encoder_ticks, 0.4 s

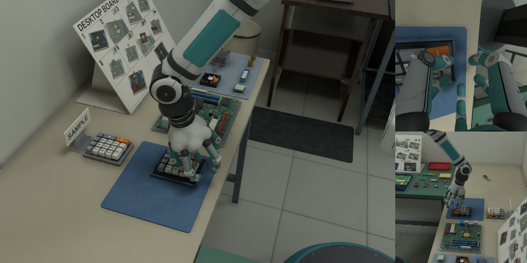R joints -25 59 86 -1 54 -111, 521 215 49, -28 -15 -95, -72 69 10, 52, tips 0 -34 147, 33 -11 147, 20 27 147, -20 27 147, -27 -9 144. Torso joints 779. Camera 206 845 749, 36 -68 -64, -87 -49 3
1758,2714,3028,2032,2659,786,52,0,-34,147,33,-11,147,20,27,147,-20,27,147,-27,-9,144,779

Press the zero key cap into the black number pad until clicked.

1758,2715,3029,2032,2663,786,57,0,-38,147,37,-12,147,22,30,147,-22,30,147,-43,-15,149,778
